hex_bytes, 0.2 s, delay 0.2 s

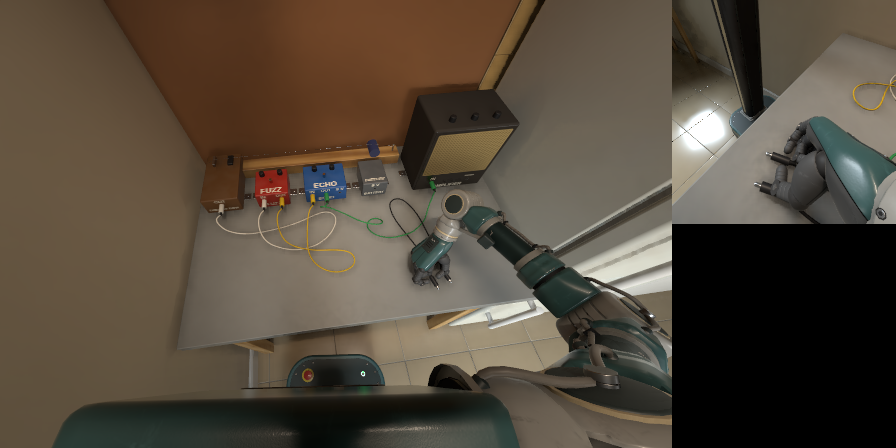R 260 670 222, 30 88 -36, -92 16 -37, 9, tips 17 29 106, 18 64 107, 6 43 75, -10 40 66, -22 39 60. Base. Head -1 59. Camera 669, 0 86 51, 100 0 0

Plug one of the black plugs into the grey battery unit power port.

8028018097F88007F9FA18008198008007E6800800800800800800800800800800800800800800800
